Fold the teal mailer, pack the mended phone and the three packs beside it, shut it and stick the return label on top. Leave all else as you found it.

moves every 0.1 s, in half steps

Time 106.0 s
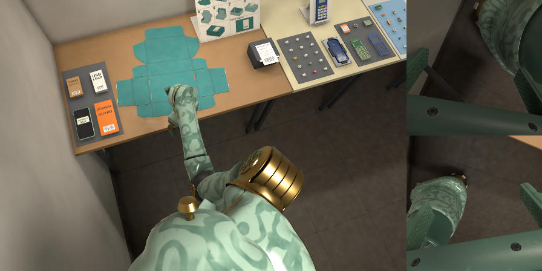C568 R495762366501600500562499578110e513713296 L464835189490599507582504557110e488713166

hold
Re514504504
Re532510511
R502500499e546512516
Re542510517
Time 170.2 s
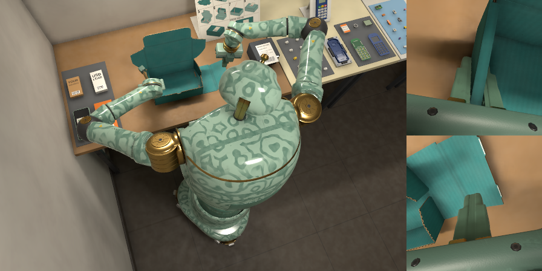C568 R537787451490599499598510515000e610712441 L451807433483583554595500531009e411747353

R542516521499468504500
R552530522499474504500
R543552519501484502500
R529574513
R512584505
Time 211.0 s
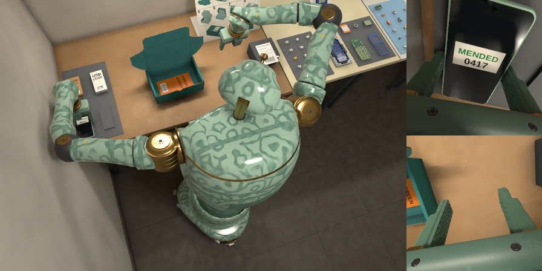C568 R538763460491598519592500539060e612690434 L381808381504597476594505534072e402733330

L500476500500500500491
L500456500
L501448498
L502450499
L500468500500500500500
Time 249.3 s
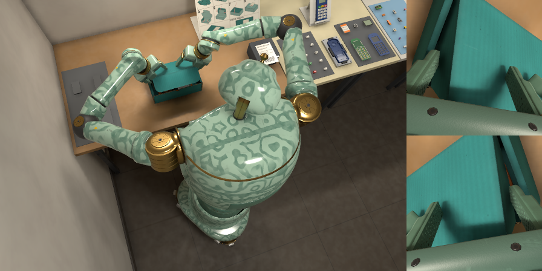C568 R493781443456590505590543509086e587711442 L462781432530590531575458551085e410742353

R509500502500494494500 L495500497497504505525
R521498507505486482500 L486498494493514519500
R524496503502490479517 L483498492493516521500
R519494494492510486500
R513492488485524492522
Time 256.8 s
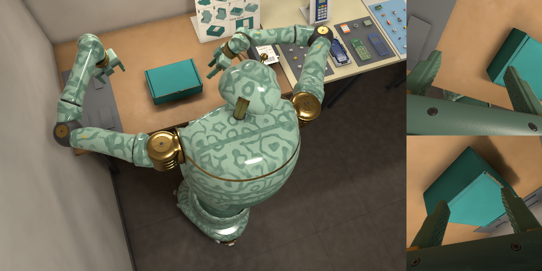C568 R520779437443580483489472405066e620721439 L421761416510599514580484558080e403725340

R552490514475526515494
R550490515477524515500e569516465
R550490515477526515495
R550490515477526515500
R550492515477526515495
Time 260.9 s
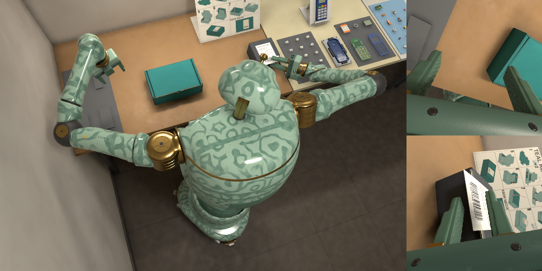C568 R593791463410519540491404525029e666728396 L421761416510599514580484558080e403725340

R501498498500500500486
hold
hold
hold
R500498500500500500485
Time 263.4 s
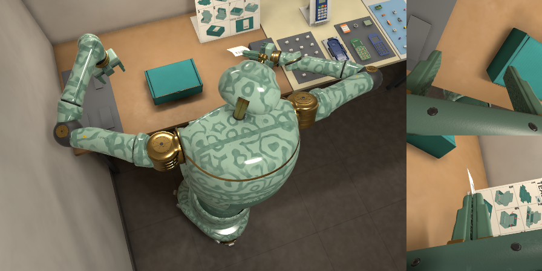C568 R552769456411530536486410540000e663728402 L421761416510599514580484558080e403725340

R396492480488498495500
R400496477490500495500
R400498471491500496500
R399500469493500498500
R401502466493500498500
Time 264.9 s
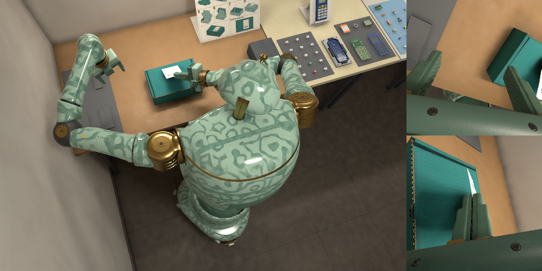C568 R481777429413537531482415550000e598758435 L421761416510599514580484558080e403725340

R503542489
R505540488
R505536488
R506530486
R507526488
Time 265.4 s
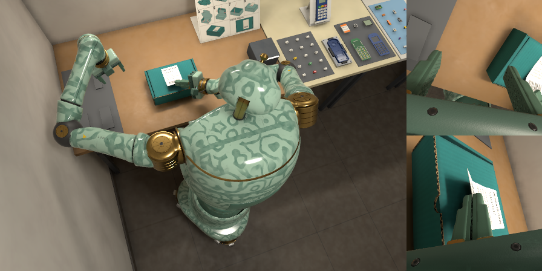C568 R482787426413537531482415550000e599765430 L421761416510599514580484558080e403725340

R504516493
hold
hold
R503496495499500498512
R504492491
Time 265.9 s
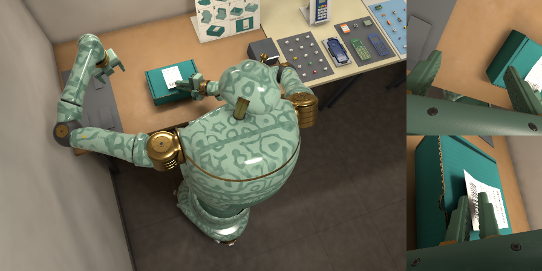C568 R483788425413538532481415550012e600766429 L421761416510599514580484558080e403725340

R502492493
R502492493
R508484479
R514474463
R508468471497500490500
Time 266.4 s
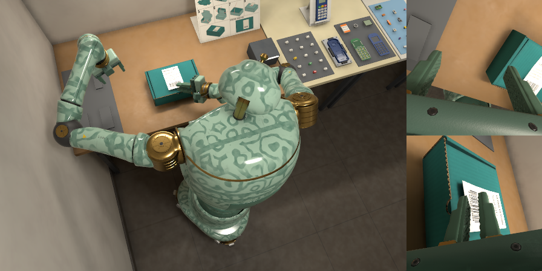C568 R485784419413539531480416550012e600767429 L421761416510599514580484558080e403725340

R499468488493500481497
R492484502490500472500
R491500511488500466500
R490508515488500464500e452438528
R489510513488500464500e451438525
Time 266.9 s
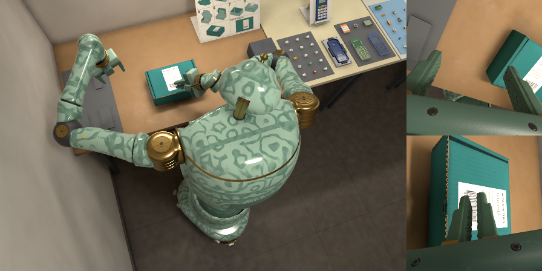C568 R482782421428564526459430558008e589754436 L421761416510599514580484558080e403725340

R489510513486500467500
R489510513486500465492
R491510513488500464500
R491510513488500464500
R493518512489500468500
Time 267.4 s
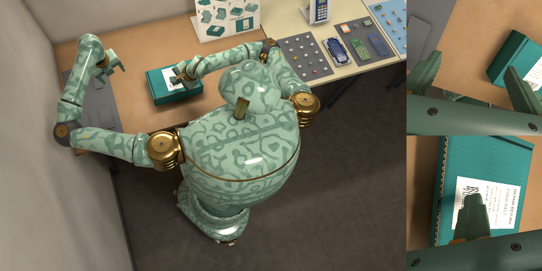C568 R479786425453586517439454565000e576741439 L421761416510599514580484558080e403725340

R495526512490500472500
R496530507493500483500
R499530502
R502520499
hold
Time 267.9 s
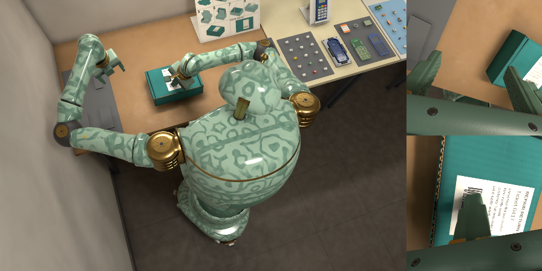C568 R479792427461591513435463566000e570740437 L421761416510599514580484558080e403725340

hold
R501490502
R499478511
R489480534
R485494554
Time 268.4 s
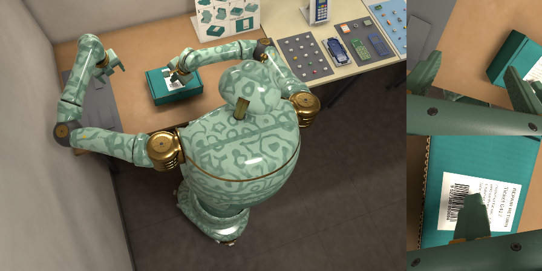C568 R477789432462592513435463567000e570739438 L421761416510599514580484558080e403725340

R488514539
R496526514
R500518500
R500508500
R501492502
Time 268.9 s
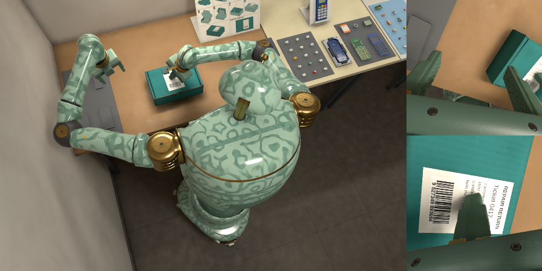C568 R476791436462591513435463567000e569740437 L421761416510599514580484558080e403725340

R496476509
R487478533
R480494554
R484516540
R494526514
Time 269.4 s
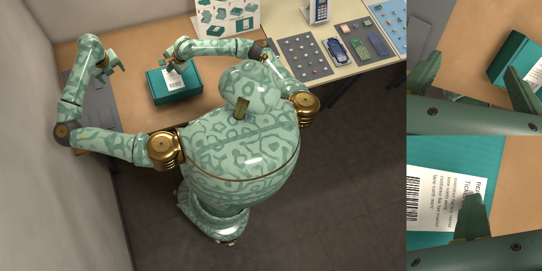C568 R473791444462592513435464567000e566739436 L421761416510599514580484558080e403725340

R500520500
hold
hold
hold
R506472498
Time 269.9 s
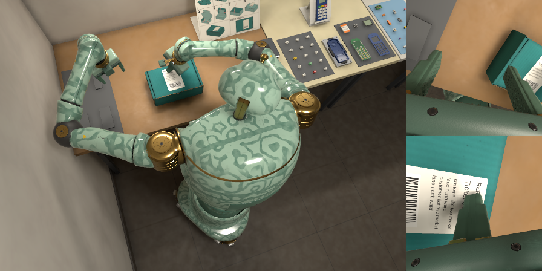C568 R473791444462591513435463567000e566740436 L421761416510599514580484558080e403725340

R513434496500502500517
R535420498
R559428502500500500525
R572438504
R576446505498500499518
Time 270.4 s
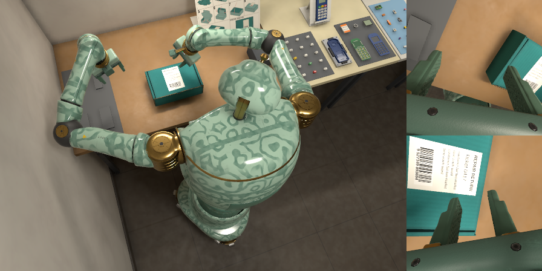C568 R486773445461591514436462567049e577731441 L421761416510599514580484558080e403725340

R578448504
R581446506499500498518
R579448506
R574452504
R547468503
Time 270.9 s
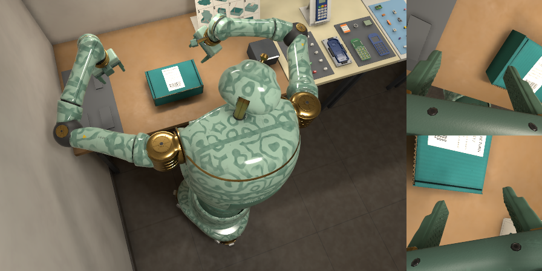C568 R506759447461591514436462567070e597722443 L421761416510599514580484558080e403725340

R519488501
hold
hold
hold
hold
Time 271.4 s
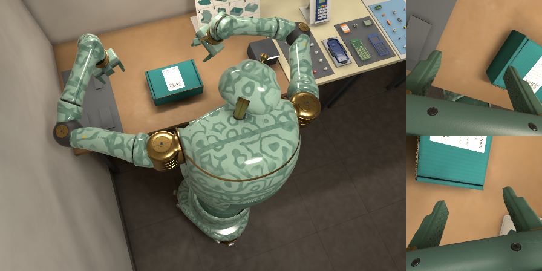C568 R507759447462591514436463567070e599721443 L421761416510599514580484558080e403725340

hold
hold
hold
hold
hold
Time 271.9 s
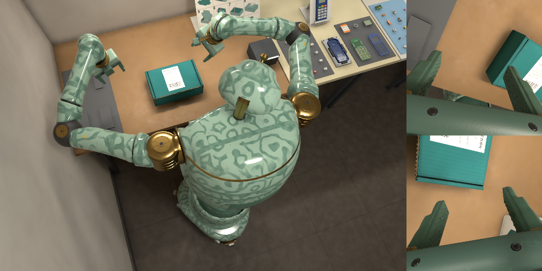C568 R507759447462592514436463567070e599721443 L421761416510599514580484558080e403725340

done
